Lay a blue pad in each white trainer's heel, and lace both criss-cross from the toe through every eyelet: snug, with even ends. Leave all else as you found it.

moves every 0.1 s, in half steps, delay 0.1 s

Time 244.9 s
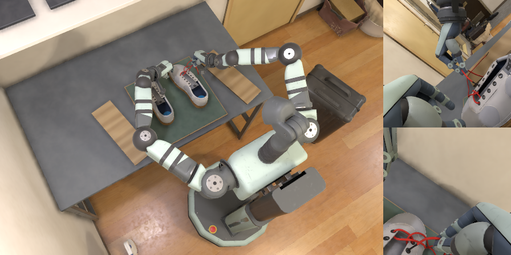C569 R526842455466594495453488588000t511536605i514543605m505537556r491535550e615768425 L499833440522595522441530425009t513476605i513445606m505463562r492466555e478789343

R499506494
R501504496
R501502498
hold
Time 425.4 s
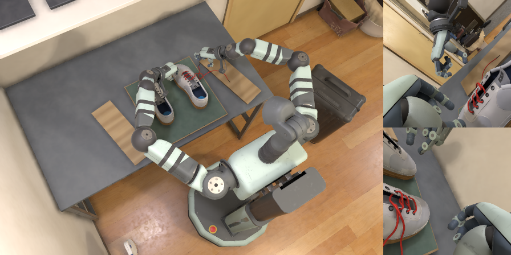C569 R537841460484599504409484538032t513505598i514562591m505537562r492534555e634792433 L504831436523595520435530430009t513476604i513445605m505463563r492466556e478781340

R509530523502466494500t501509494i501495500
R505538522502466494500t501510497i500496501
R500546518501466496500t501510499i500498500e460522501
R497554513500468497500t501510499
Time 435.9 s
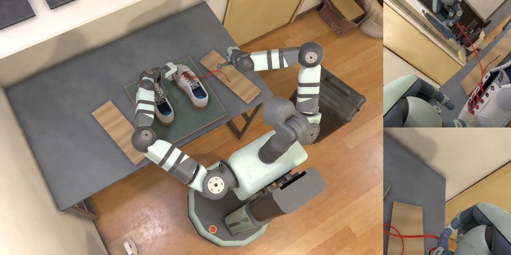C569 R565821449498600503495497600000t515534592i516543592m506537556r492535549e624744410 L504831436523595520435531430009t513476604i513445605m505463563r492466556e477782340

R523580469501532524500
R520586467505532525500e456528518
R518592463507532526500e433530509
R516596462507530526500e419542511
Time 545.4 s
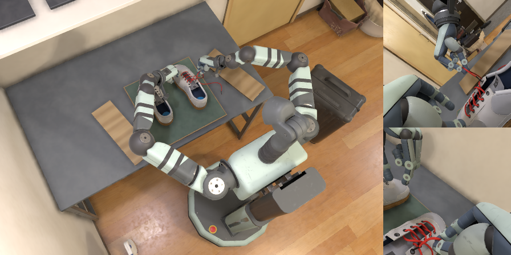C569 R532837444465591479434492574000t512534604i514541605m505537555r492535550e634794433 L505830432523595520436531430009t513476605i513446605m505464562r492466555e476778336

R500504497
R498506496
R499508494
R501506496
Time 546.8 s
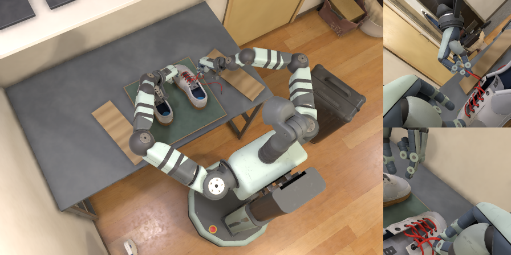C569 R532840444465592483431487571000t512534604i514541605m505537555r492535550e635796433 L505830432523595520436531430009t513476605i513446605m505464562r492466555e476778336

R507518504525482505500
R503514500520484504500
R499510494514488501500
R496508489507494501500
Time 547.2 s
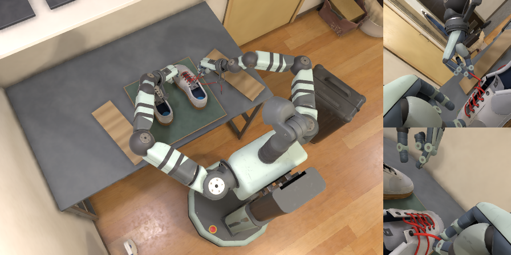C569 R533844446464593494423474559000t512534604i514541605m505537555r492535550e640800433 L505830432523595520436531430009t513476605i513446605m505464562r492466555e476779336

R494506485
R494502485499504502500
R497500487495508503500
R500500490487516503500
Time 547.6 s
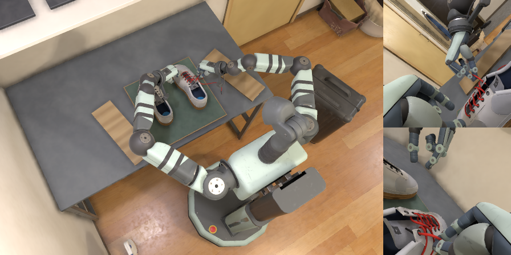C569 R532845444464593496422472556000t512534604i514541605m505537555r492535550e639801433 L505830432523595520436531430009t513476605i513446605m505464562r492466555e476778336

R504500493483524502500
R506500492484528500500
R506500492488530498500
R505498494493524496500e477500502
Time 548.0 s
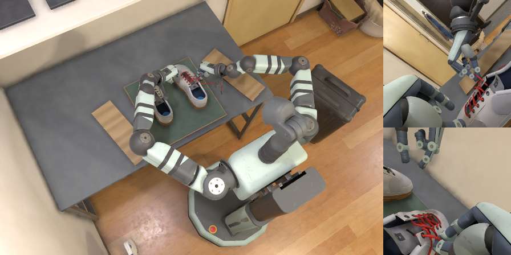C569 R532846442462592492432478570000t512534604i514541605m505537555r492535550e637801433 L505830432523595520436531430009t513476605i513446605m505464562r492466555e476778336

R504498495494516498500
hold
hold
hold
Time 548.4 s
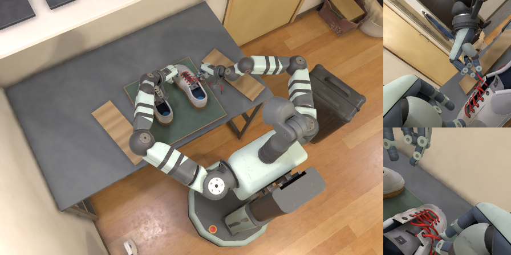C569 R533846442462592492441482579000t512534604i514541605m505537555r492535550e635801433 L505830432523595520436531430009t513476605i513446605m505464562r492466555e476778336

hold
Rt501503499i500499499m500499502r500500501
Rt500497500i499506500m500499504r500499503
Rt500493500i498511500m500499506r500499505
Rm500500505
Rm500500502r500500503
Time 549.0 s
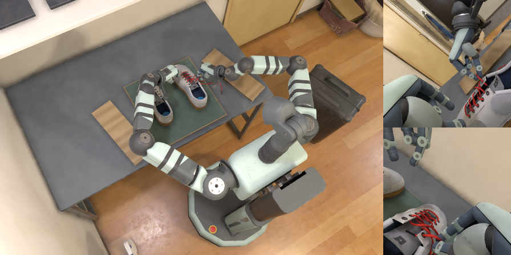C569 R533846442462592493441482579000t512531604i514545605m505536559r492534553e635801433 L505830432523595520436531430009t513476605i513446605m505464562r492466555e476778336

Rm500500501
hold
R501498498
R503490500
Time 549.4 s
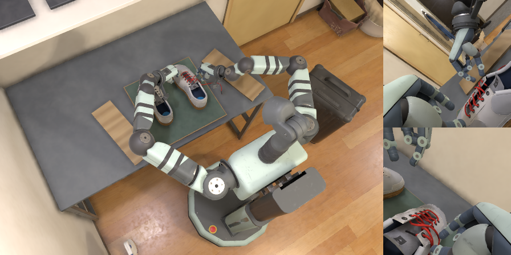C569 R533846442462592493441482579004t512527604i513551605m505536562r492534556e635801433 L505830432523595520436531430009t513476605i513446605m505464562r492466555e476778336

R506482499501502498500
R507476498
R504474495501502496500
R496478492505502488500
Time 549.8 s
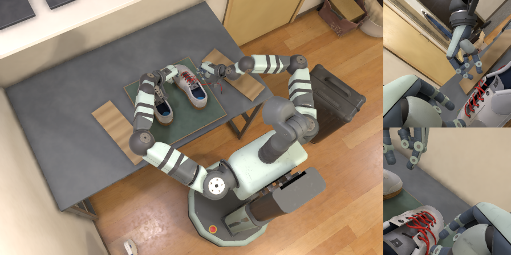C569 R534843442462592493442482579004t512527604i513551605m505536562r492534556e634799433 L505830432523595520436531430009t513476605i513446605m505464562r492466555e476778336

R489484485508504481500
R483490480512508473500
R477494478513510469500
R477494478514510467500e392438470
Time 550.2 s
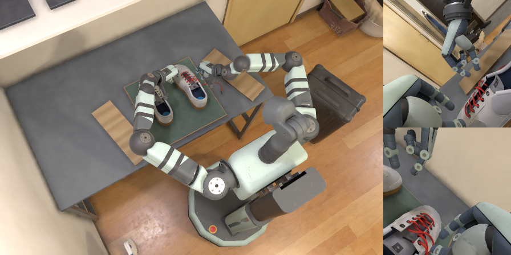C569 R532840440474597499442485580004t512527604i513551605m505536562r492534556e624792433 L505830432523595520436531430009t513476605i513446605m505464562r492466555e476778336

R478494477514510467500e394434459
R481494479514510467500e403440451
R483498480513510472500e411454447
R487504487509506479500e438472459
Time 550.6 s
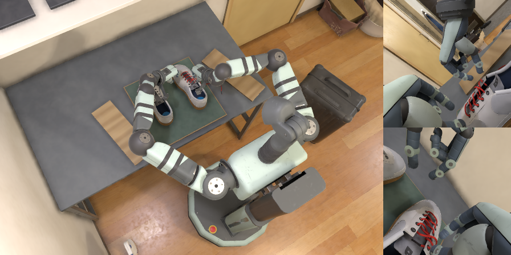C569 R528839436497600509445491583004t512527604i513551605m505536562r492534556e603779425 L505830432523595520436531430009t513476605i513446605m505464562r492466555e476778336

R494510492505504488500e462486474
hold
R504504498
R504500498
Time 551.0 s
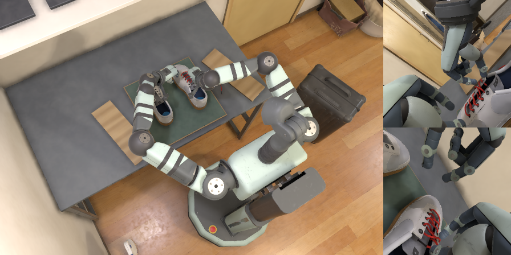C569 R526841434508599513447493585004t512527604i513551605m505536562r492534556e594775419 L505830432524595520436531430009t513476605i513446605m505464562r492466555e476778336

hold
R501498498501500498500t500501500
R500500497504498495500
R501502496506498492500t501505499i501496499m500500498r500500498e483492486
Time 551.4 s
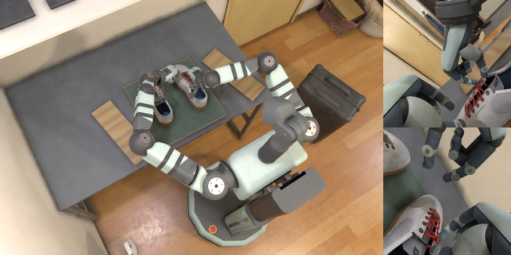C569 R526841434508599513447493585004t512527604i513551605m505536562r492534556e594775419 L505830432523595520436531430009t513476605i513446605m505464562r492466555e476778336

R499504494510496485500t500502500i500499500m500501500r500499500e469484472
R496506492513494477500t500502500i500499500r500500499e456480459
R495510491516494474500t500503499i500498499m500500498r500500498e447484448
R496510492517494473500t500499501i500500501m500500501r500500501e448488444
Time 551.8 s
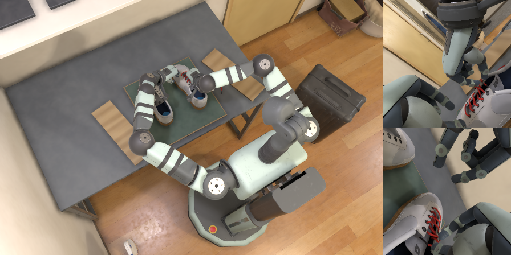C569 R526842433518596520444494583001t513530604i513550605m505537562r492533555e588772414 L505830432523595520436531430009t513476605i513446605m505464562r492466555e476778336

R499512494515494476500t500502500i500499500m500499500r500500501e454492449
R500512497512494482500t500503499i500498499m500500499r500501499e465496458
R504512501506498489500t501500500i499500500m500500501r500500501e478500474
R506514505t500497501i500502501r500500501e489504488
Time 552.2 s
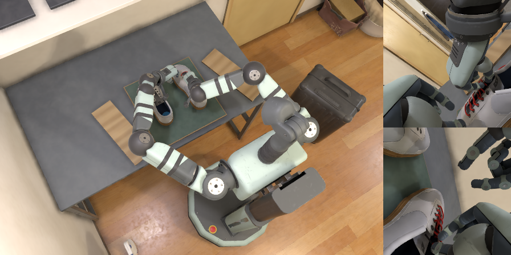C569 R525845433533589531439495579000t513532604i513548604m505536561r492534555e578769404 L505830432524595520436531430009t513476605i513446605m505464562r492466555e476778336

R504512508500500500500i500502501e494502495
R501510508e494502495
R503508505t500499500e497500495
R507510504e497502497
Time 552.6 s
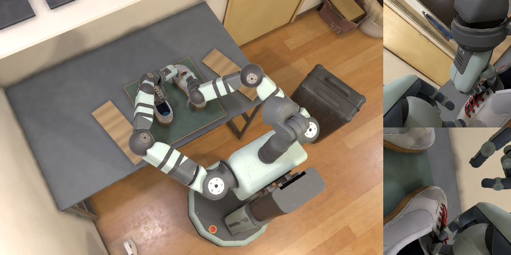C569 R525848434535588531439496579001t513529605i514549605m505537563r492534556e577769402 L505830432523595520436531430009t513476605i513446605m505464562r492466555e476778336

R509510502
R509510502
hold
R503502500
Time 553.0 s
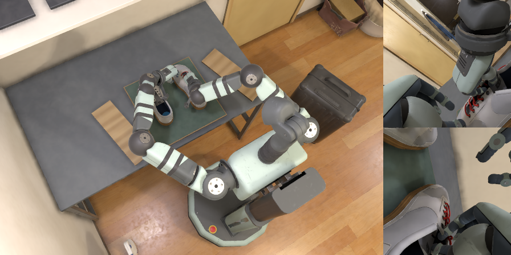C569 R526850435535588531439496579001t513529605i514549605m505537563r492534556e577769402 L505830432523595520436531430009t513476605i513446605m505464562r492466555e476778336

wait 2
Rt500502500
Rt500505500i500497500
R503500500t500505500
Rt500505500i500496501
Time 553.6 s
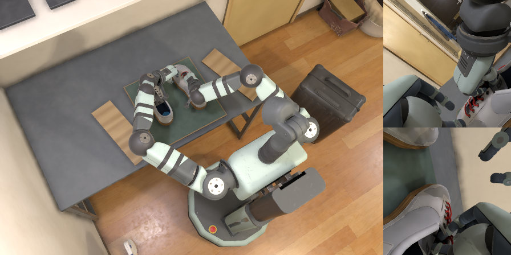C569 R526850435535588531439496579000t513530605i514549605m505537563r492534556e577769402 L505830432523595520436531430009t513476605i513446605m505464562r492466555e476778336

Rt500505500i500496500
Rt500505500i501495499
Rt500506499i501493498
Rt500506499
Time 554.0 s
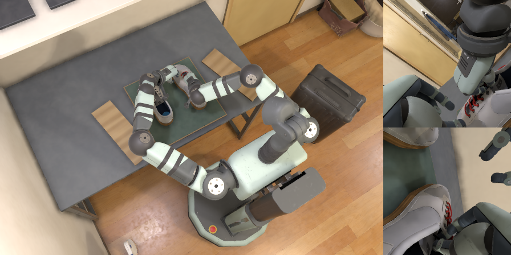C569 R526850435535588531439496579000t513535605i514545606m505537563r492534556e577770402 L505830432523595520436531430009t513476605i513446605m505464562r492466555e476778336

hold
Ri500496499
Rt501509497i502492497m500500498r500500498
Rt501511496i502489496m500500497
Rr500500497
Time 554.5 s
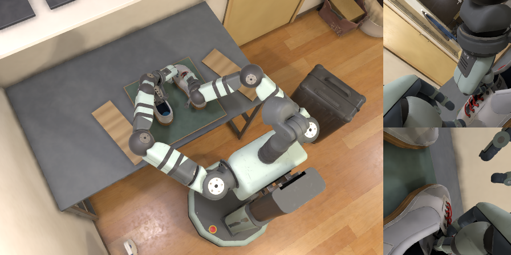C569 R526850435535588531439496579000t512536606i514545606m505537563r492534556e577770402 L505830432523595520436531430009t513476605i513446605m505464562r492466555e476778336

R504496498497498503500m500500497
R504494498492496509500m500500497r500500498
R504490498486494517500r500500498
R504488498481494523500m500500497r500500498
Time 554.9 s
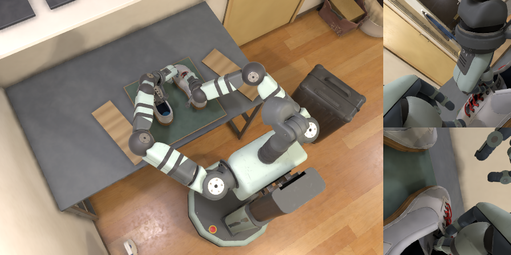C569 R526850435532590530438496578000t513536605i514545606m505537558r492534552e579768403 L505830432524595520436531430009t513476605i513446605m505464562r492466555e476778336

R504488498479494529500r500500498
R504486498477492531500m500500498r500501498
R507486498477490531500m500501498
R507488498476490532500
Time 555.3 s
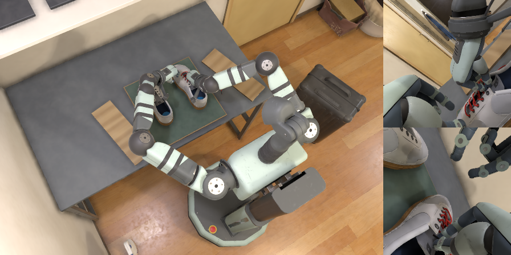C569 R526847434510598516435495576000t512536605i514545606m505537555r492534549e591765413 L505830432523595520436531430009t513476605i513446605m505464562r492466555e476778336

R506490499479488532500r500501499
R504490498479488532500
R503490497480488533500
R503490497482488534500
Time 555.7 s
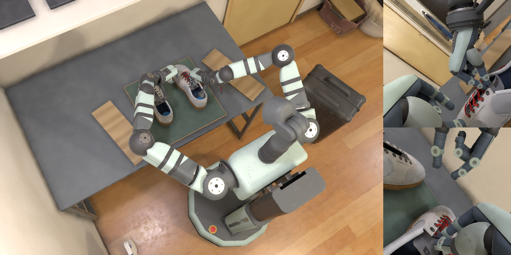C569 R526845433487599500430491571000t512536605i514545606m505538554r492536548e607766422 L505830432523595520436531430009t513476605i513446605m505464562r492466555e476778336

R503490497485490534500
R498488496486494535500e565546528
R497490495486496535500t501511497e558552524
R497490495488498534500
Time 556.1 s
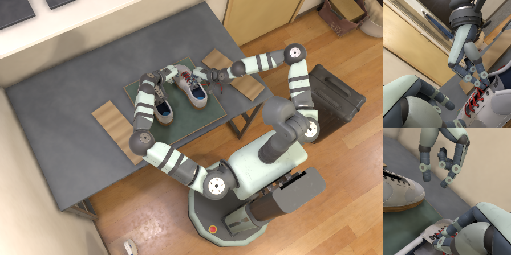C569 R525843433466594490430482569000t512536605i514545606m505538554r492536548e622773429 L505830432523595520436531430009t513476605i513446605m505464562r492466555e476778336

R499492494491500526500
R500494497493500518500
R500496497497500510500
hold
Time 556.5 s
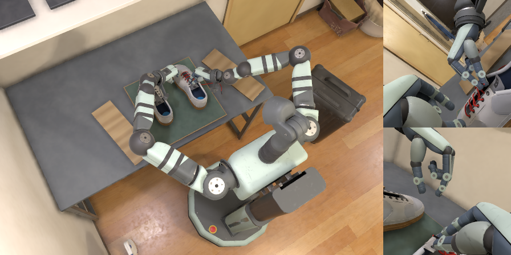C569 R524841432448584483434473570000t512536605i514546606m505538554r492536548e630780431 L505830432523595520436531430009t513476605i513446605m505464562r492466555e476778336

hold
hold
R503496500497502503500
R503490500492506506500
R503484500487510513500
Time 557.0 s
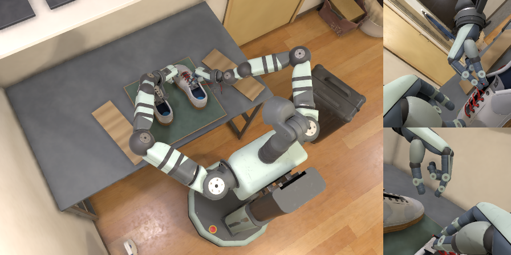C569 R524841432447583483435472570000t512536605i514546606m505538554r492536548e631781432 L505830432523595520436531430009t513476605i513446605m505464562r492466555e476778336

R503478500483514517500
R504474501481518520500
R506472499478520523500
R506472499478518523500
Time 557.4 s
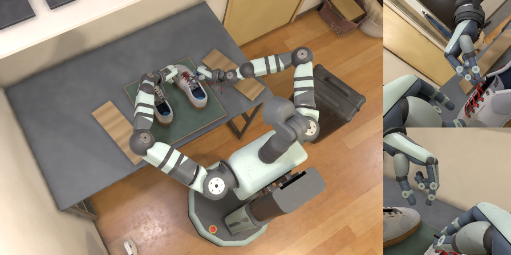C569 R524837432436574480445474579000t512536605i514546606m505538554r492536548e634783432 L505830432523595520436531430009t513476605i513446605m505464562r492466555e476778336

R503470500478518523500
R504466501478520523500
R507460501478520523500
R509444502480518525500e517504498
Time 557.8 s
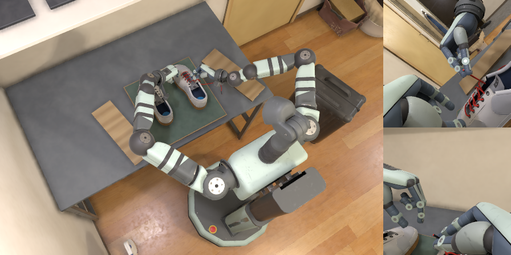C569 R524830433422559479460480590000t512536605i514546606m505538554r492536548e638786432 L505830432523595520436531430009t513476605i513446605m505464562r492466555e476778336

R512430505480518525500e518494497
R515414507478520523500e518478494
R516402508479520522500e518466491
R516400508479518522500
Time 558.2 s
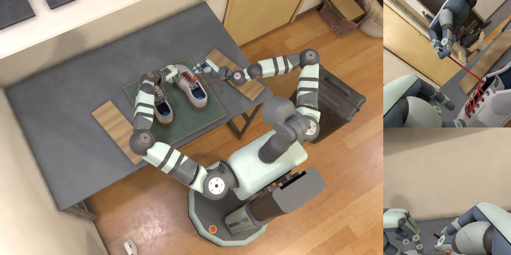C569 R526816434411541483476489596000t512536605i514546606m505538554r492536548e642784431 L505830432523595520436531430009t513476605i513446605m505464562r492466555e476778336

R516404508481516520500
R512422505486512514500
R507442501492506506500
R503460500
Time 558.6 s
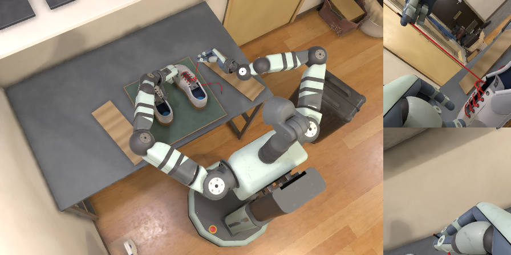C569 R529797436404527489488499599000t512536605i514546606m505538554r492536548e645776429 L505830432523595520436531430009t513476605i513446605m505464562r492466555e476778336

R501470498
R501482498
hold
hold
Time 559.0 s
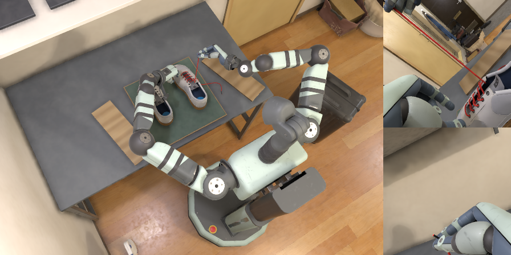C569 R529790436404526489489500599000t512536605i514546606m505538554r492536548e645772427 L505830432523595520436531430009t513476605i513446605m505464562r492466555e476778336

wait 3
R500496497
R500492497
hold
R504496498
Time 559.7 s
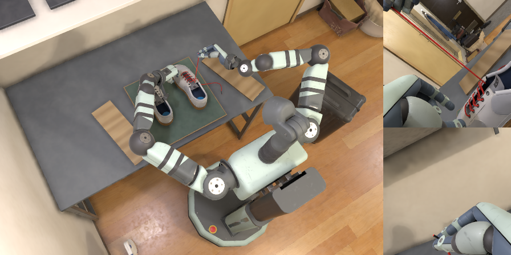C569 R529790436404526489489500599000t512536605i514546606m505538554r492536548e645771427 L505830432523595520436531430009t513476605i513446605m505464562r492466555e476778336

R515502497
R532508496
R559518494
R582528492501498498500
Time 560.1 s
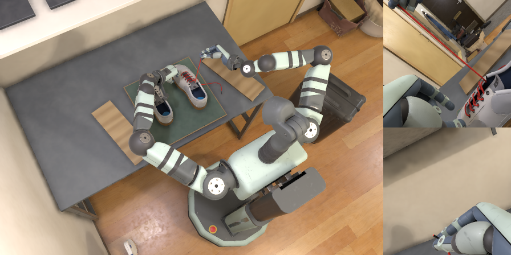C569 R533791436404526489489500599000t512536605i514546606m505538554r492536548e648772427 L505830432523595520436531430009t513476605i513446605m505464562r492466555e476778336

R596538491506492492500
R596546491513486487500
R577564491517482483500
R556582492517480480500 L500500497
